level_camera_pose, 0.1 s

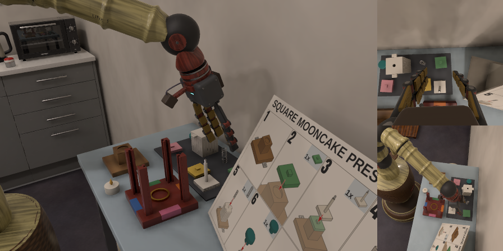R 59 359 722, 30 94 17, 49 0 -87, 69. Camera 486, -3 41 91, 100 7 0
R515590430530594517549500413069

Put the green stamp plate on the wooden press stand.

R519598433529594517551500414069
